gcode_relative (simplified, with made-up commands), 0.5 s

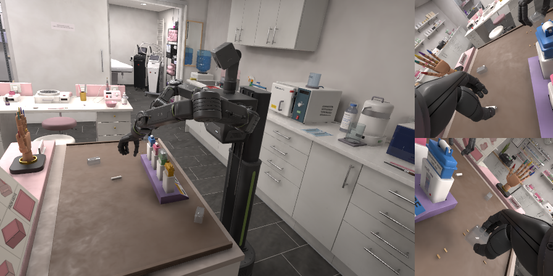R 419 -236 935, 0 0 -100, 96 27 0, 24, tips 13 22 104, 18 59 105, 3 59 105, -10 58 103, -23 56 92. L 537 39 972, 0 2 -100, -65 76 1, 30, tips 13 -18 105, 17 -61 105, 3 -60 105, -11 -61 102, -23 -63 92. Base. Camera 681 1060 1452, -42 -84 -35, -90 41 10

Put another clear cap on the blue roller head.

T1 G91 G1 X14.6 Y75.9 Z81.6 A-0.2 B0.0 C-4.7 S9.5
T2 G91 G1 X52.2 Y5.4 Z-54.1 A-0.1 B0.2 C-19.6 S29.9
